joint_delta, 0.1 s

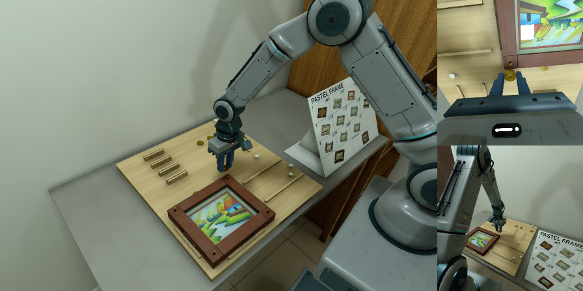R joints -10 42 -1 106 2 31 15, 552 78 97, 0 0 -100, 13 99 1, 27. Torso joints 592. Base. Camera 140 612 731, 49 -60 -63, -75 -66 4

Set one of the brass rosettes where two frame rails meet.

R496504500505501492503473 B500500500
